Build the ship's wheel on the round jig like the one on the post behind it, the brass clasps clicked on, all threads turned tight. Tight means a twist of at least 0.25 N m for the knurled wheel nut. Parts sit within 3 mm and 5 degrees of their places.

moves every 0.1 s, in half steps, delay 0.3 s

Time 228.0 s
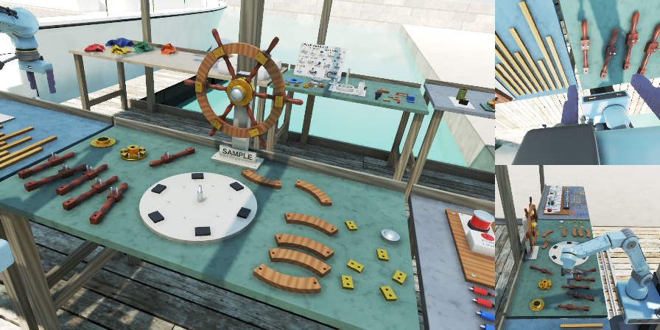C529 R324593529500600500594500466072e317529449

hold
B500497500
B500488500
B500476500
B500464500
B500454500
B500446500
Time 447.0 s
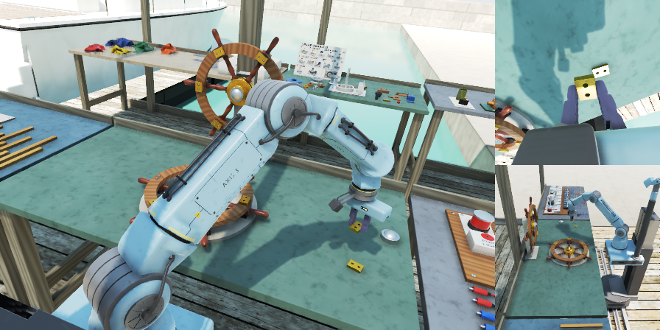C529 R579639431501600501568500427024e518550397

R397500580500516500500
R397500578500516500500
R395500580500516500500
R395500580500516500500
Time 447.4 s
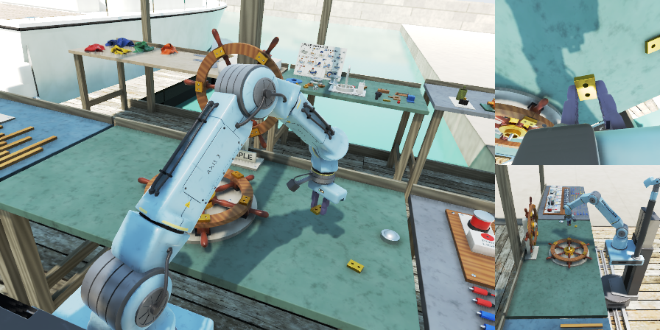C529 R556639448501600500559500419024e503546405

R397500580500516502500
R397500578500516502500
R395500578500516500500e430516539
R395500580500516500500
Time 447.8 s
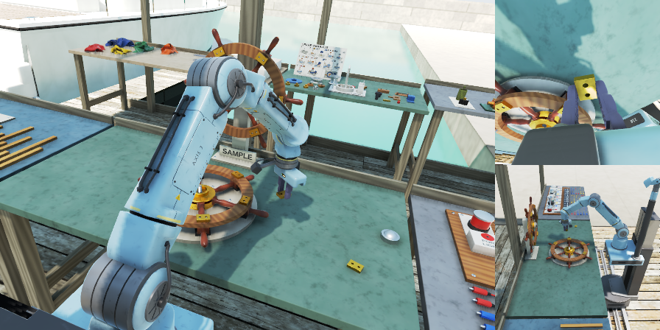C529 R533639465501600500549499413024e488545413

R395500580500516500500
R395498580500516500500
R393500580500516500500
R395500580500514500500
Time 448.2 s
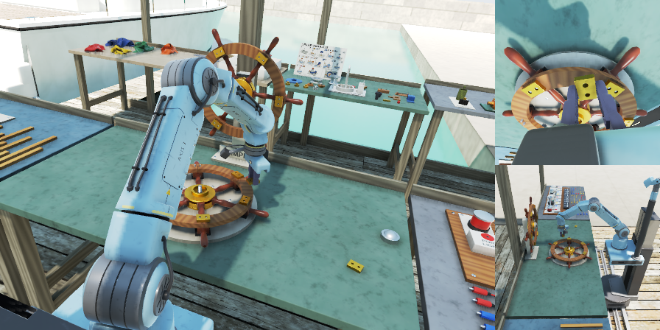C529 R510639482500600499537499407024e474548421

R395500580502514502500
R397502580502512502500
R399506577500512500500
R419512561500510500500
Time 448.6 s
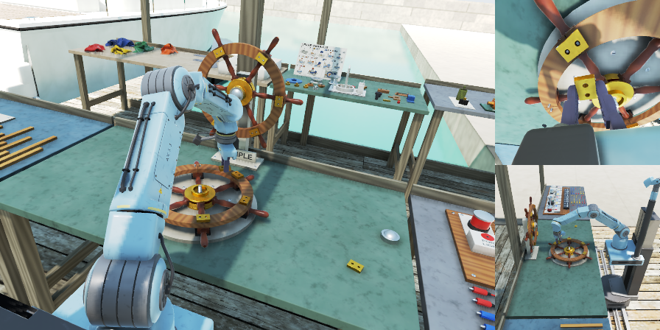C529 R487639499501600499526499404024e461556429

R443514542
R473516522
R489518509500502500500
R498512502
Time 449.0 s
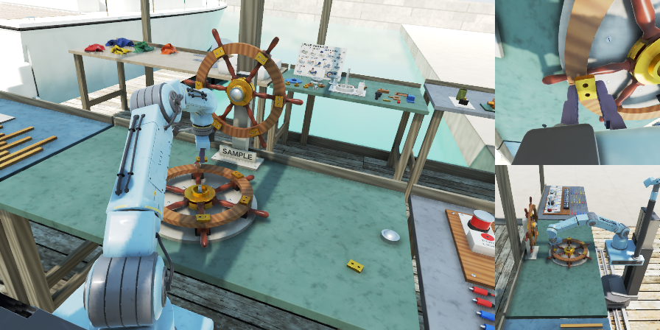C529 R467641514500600499518499402024e452568436

R500506500
hold
hold
hold
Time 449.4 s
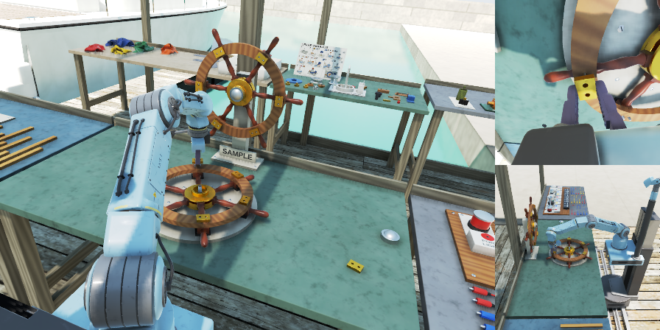C529 R464644516500600500517500401024e450573438

hold
hold
R502500500
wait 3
R502502500
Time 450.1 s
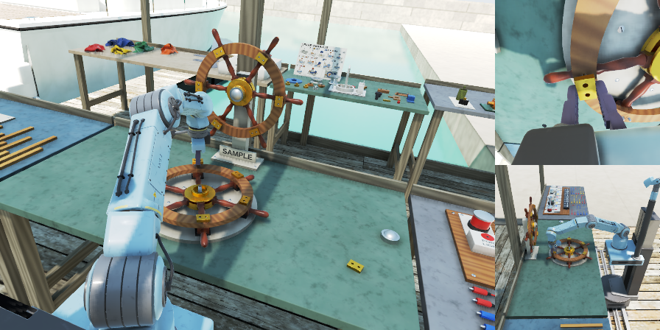C529 R465644516500600500517500401024e450573438

R502504500500500502500
R502510500
R500514500
R500516500
R500512498
R500512498
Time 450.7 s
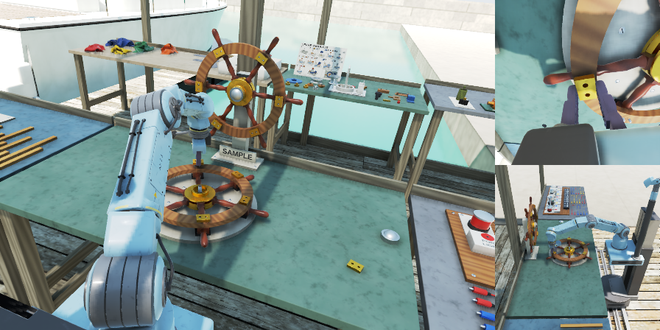C529 R465645516499600500517500401024e451573439

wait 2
R500504498
R500496498
R500492498
R500490500
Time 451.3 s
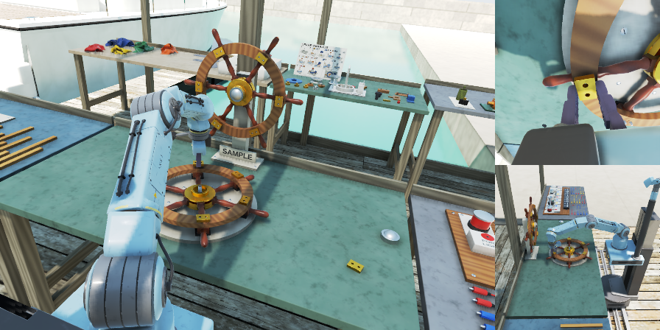C529 R465646516500600500517500401024e451573439

hold
hold
hold
R498506500500498500500
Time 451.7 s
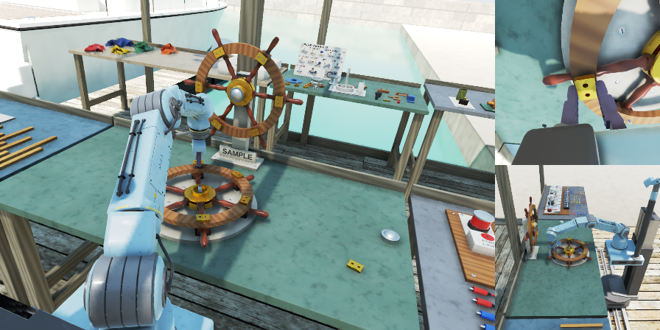C529 R465645516499600500517500401024e451573439

R496510501
R496512501
R498512500
R500508500
hold
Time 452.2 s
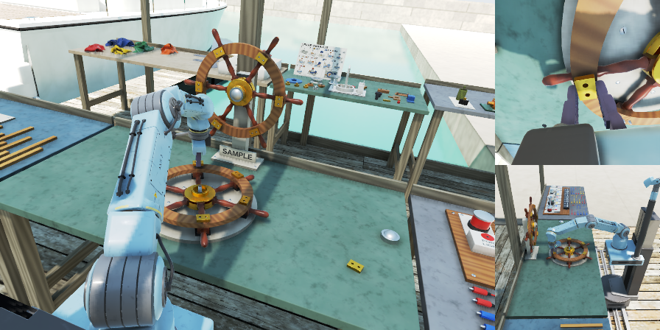C529 R465646516499600500518500402024e451573439

hold
R500502500500500500512
hold
hold
